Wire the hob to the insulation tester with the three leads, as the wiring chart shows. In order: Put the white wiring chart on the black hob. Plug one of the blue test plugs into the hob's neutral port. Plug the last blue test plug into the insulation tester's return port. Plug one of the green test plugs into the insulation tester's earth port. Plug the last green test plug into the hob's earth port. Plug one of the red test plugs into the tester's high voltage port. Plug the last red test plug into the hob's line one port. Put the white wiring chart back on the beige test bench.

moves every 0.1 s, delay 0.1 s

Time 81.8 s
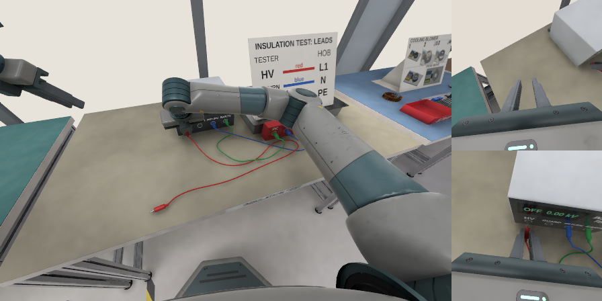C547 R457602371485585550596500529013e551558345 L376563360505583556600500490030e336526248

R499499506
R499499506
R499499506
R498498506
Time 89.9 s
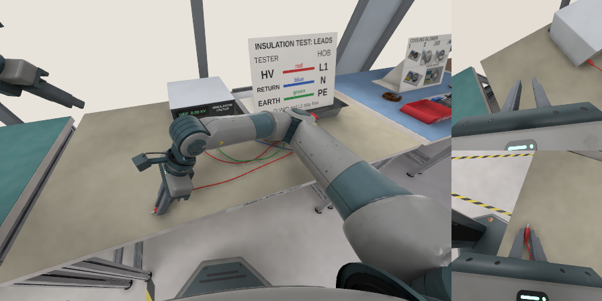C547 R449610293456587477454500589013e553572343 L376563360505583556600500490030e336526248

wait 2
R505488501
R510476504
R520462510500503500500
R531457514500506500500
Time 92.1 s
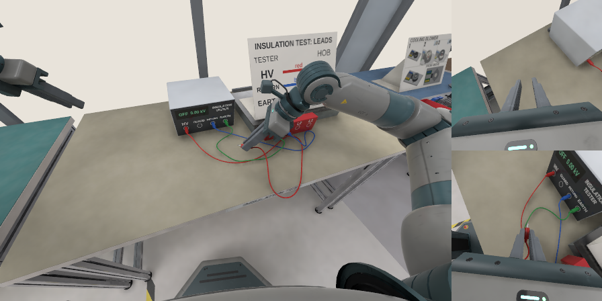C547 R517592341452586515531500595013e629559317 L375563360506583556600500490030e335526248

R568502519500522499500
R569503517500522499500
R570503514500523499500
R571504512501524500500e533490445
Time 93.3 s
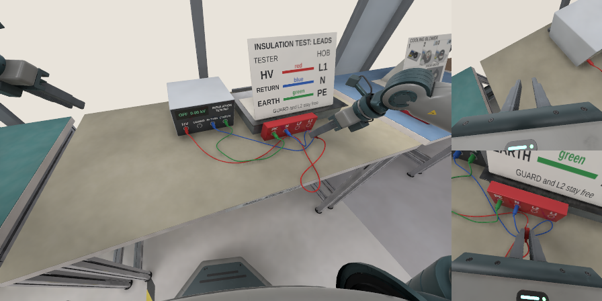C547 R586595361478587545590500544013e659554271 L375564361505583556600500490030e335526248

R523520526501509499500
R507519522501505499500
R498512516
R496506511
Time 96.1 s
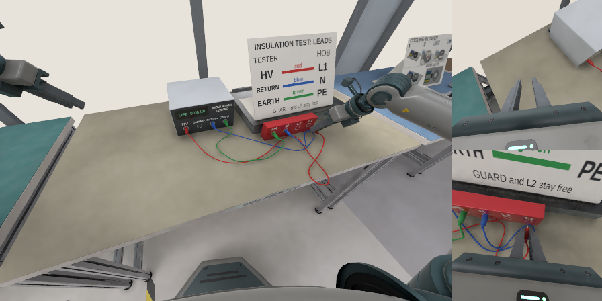C547 R594603377484587547595500531013e656558278 L375564361505583556600500490030e335526248

R498499506
R498498506
R497498506
R496499506500500500500
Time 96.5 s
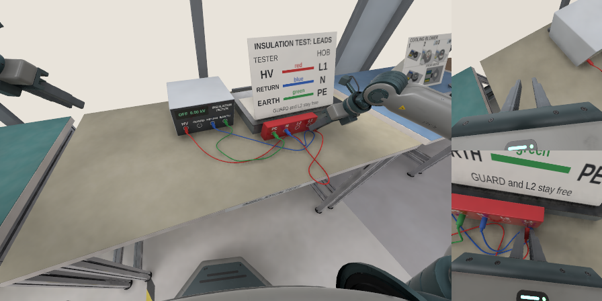C547 R593602379484587547595500531013e655557280 L375563361505583556600500490030e335526248

R496499507
R496499507
R496499507
R496499508
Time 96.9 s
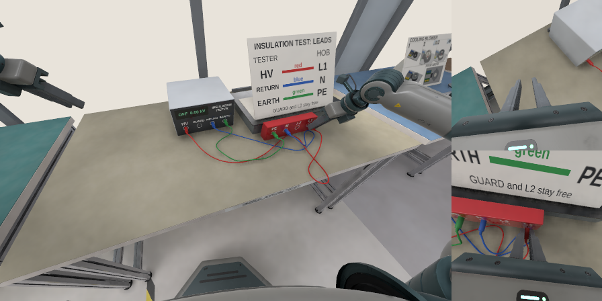C547 R592602381485587547595500531013e654557283 L375563361505583556600500490030e335526249

R496499509
R497499505
R498499502
R499499499
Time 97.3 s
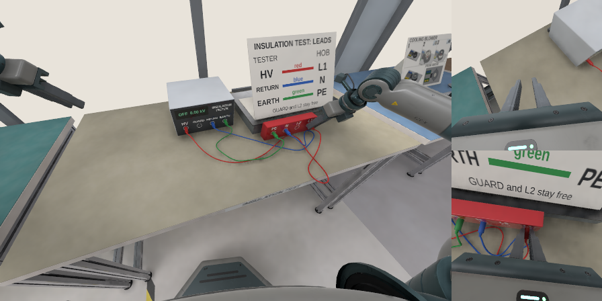C547 R592602382485588546595500531013e653558285 L375563361505583556600500490030e335526249

R499499497
R500499496
hold
hold
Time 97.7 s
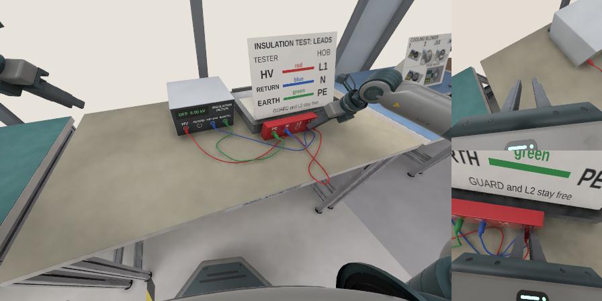C547 R592602381485587547595500531013e654558283 L375563361505583555600500490030e335526248

hold
hold
R500499499500500500500
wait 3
R500499499
hold
hold
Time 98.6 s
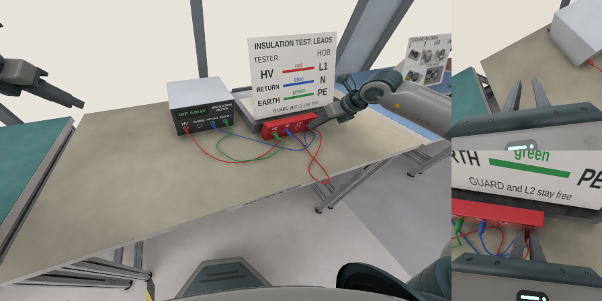C547 R592602381485587548595500531013e654558283 L375563361505583556600500490030e335526248

hold
R500499499500500500517
hold
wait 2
R501497497 L503499500500501500504
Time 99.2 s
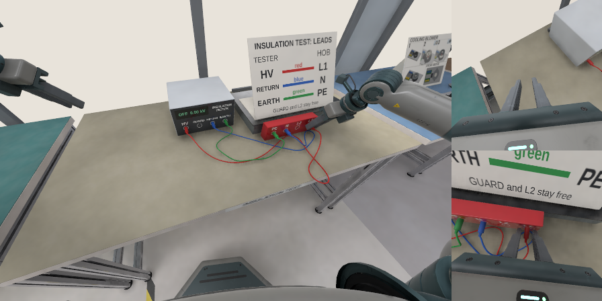C547 R592602381485587547595500531030e654558283 L375563361505583556600500490030e335526248

R502488491 L513498503500503498500
R504475485 L527498508500506496500
R505459480 L543498513499509494500
R505447481 L556498516499512493500
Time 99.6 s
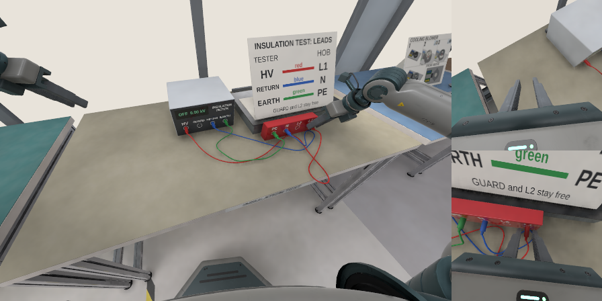C547 R593599379485587548595500531030e655557281 L379563362508583555599499487034e336525250

R504439486501500500500 L564497519499514492500e515485535
R503435491 L567497520499515491505e517485537
R501436495501500501500 L568497521499516490500e519486539
R500440496 L569497520499516490504
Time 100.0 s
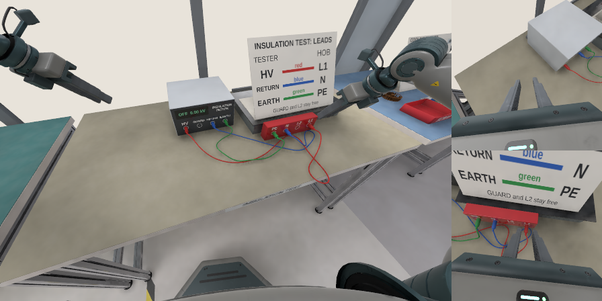C547 R594580375485586549595499531030e655552280 L398562368523583552596490473034e340520261

R500451497 L569496520499516490500
R500463497501500500500 L569496519499515490500
R500476498 L568496519499515490500
R500485498 L568496519499515490504
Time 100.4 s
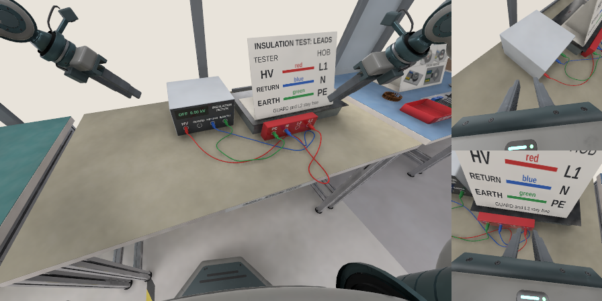C547 R595563374484586549595500531030e653548284 L421562375541580544588479457038e347518274

L567496519500515490500e530505547
R500496499 L567496519500515490500e532507547
L567496519500515490500e535509547
L567495519499515490503
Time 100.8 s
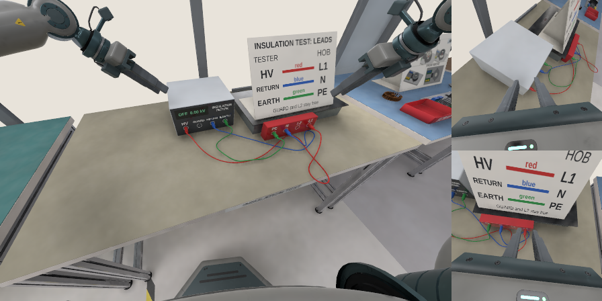C547 R595560373484585549595500531030e652547285 L444561381556575534576469443042e357519289

L567495519499515490500
L567495518499515490500
L566496518500515490500
L566495518500515490503
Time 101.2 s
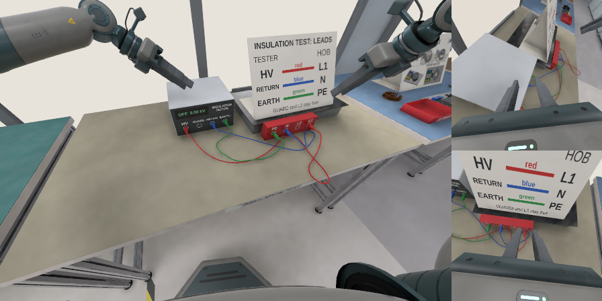C547 R594560373484585550595500531030e652547285 L467559388569569522561461431045e370523305

L566495518500515490500
L566495517499515490500e565521542
L566497516499514491500e569518537
L564500515499513492500
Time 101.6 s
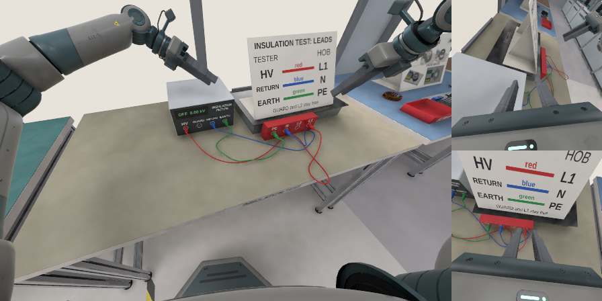C547 R594560373484585550595500531030e652547285 L489558394579561508543454422048e388530319

L561505512500510493500
L555509508500507495505
L544511504500504497500
L532510501
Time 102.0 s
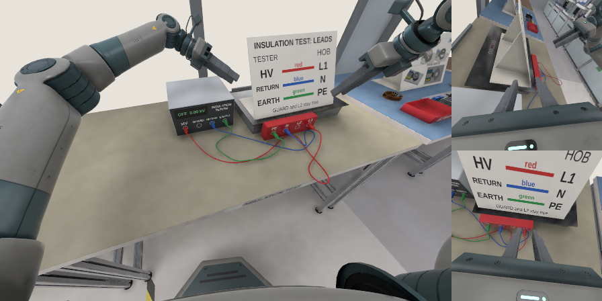C547 R594560373484585549595500530030e652547285 L510559399584555496528450418052e410536329

L520507500501500499497
L512504500
L505502499
hold
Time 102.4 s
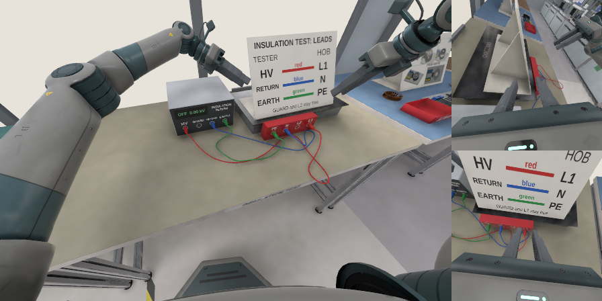C547 R594559373484585550595500531030e652547285 L519563400584553494526450417050e418538331

hold
hold
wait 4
L498499498
R498498499 L497499498
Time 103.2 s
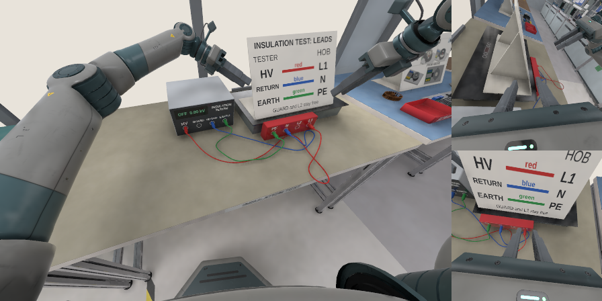C547 R594559373484585550595500531030e652547285 L519563400584553495526450417050e418538331

hold
L497499498
hold
hold
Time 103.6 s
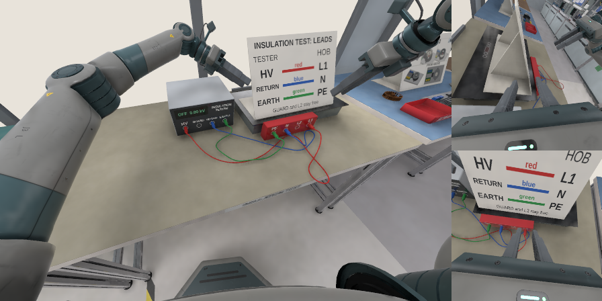C547 R594559373484585549595500531030e652547286 L519563400584553495526450417050e418538331

hold
L509504498500500500494
L519510497500500500487
L529517496
